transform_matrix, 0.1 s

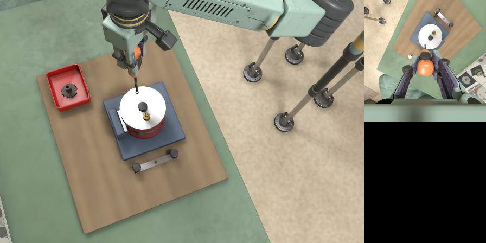R 813 38 1080, 0 0 -100, 87 50 0, 31. Base. Camera 941 377 1752, -21 -25 -95, -88 48 7
matrix: -0.496 0.868 0.002 0.813 0.868 0.496 0.004 0.038 0.003 0.003 -1.000 1.080; gripper: 0.031
base: 0.000 0.000 0.000

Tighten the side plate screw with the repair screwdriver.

matrix: -0.859 0.512 -0.005 0.813 0.512 0.859 -0.003 0.038 0.003 -0.005 -1.000 1.080; gripper: 0.000
